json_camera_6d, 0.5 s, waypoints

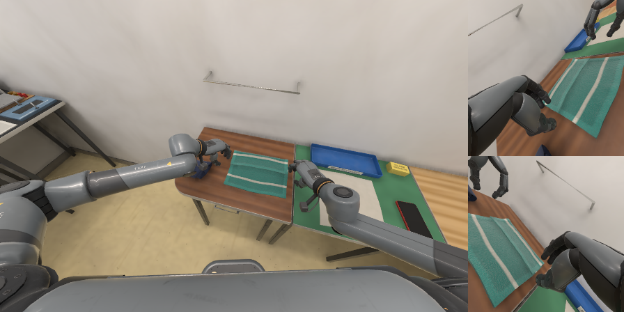R 245 80 628, -3 27 96, -20 -95 25, 32, tips 17 23 123, 26 70 125, 6 71 125, -15 71 121. L -50 14 684, 18 54 82, -69 66 -29, 32, tips 17 -22 124, 26 -71 125, 6 -71 125, -15 -71 121. Base. Head -2 52. Camera 1441, 0 -62 -78
{"right": {"position": [0.245, 0.080, 0.628], "rotation": [-0.979, 0.186, -0.086, -0.203, -0.946, 0.254], "gripper": 0.032, "thumb": [0.017, 0.023, 0.123], "index": [0.026, 0.070, 0.125], "middle": [0.006, 0.071, 0.125], "ring": [-0.015, 0.071, 0.121]}, "left": {"position": [-0.050, 0.014, 0.684], "rotation": [0.698, 0.518, -0.494, -0.693, 0.662, -0.286], "gripper": 0.032, "thumb": [0.017, -0.022, 0.124], "index": [0.026, -0.071, 0.125], "middle": [0.006, -0.071, 0.125], "ring": [-0.015, -0.071, 0.121]}, "base": [0.000, 0.000, 0.000], "head": [-0.028, 0.899]}

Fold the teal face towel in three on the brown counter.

{"right": {"position": [0.219, 0.127, 0.628], "rotation": [-0.983, -0.125, 0.133, 0.176, -0.835, 0.521], "gripper": 0.032, "thumb": [0.017, 0.023, 0.124], "index": [0.026, 0.071, 0.125], "middle": [0.006, 0.071, 0.125], "ring": [-0.015, 0.071, 0.121]}, "left": {"position": [-0.056, 0.077, 0.669], "rotation": [0.893, 0.347, -0.287, -0.446, 0.771, -0.455], "gripper": 0.032, "thumb": [0.017, -0.022, 0.124], "index": [0.026, -0.071, 0.125], "middle": [0.006, -0.072, 0.124], "ring": [-0.015, -0.071, 0.121]}, "base": [0.000, 0.000, 0.000], "head": [-0.028, 0.899]}
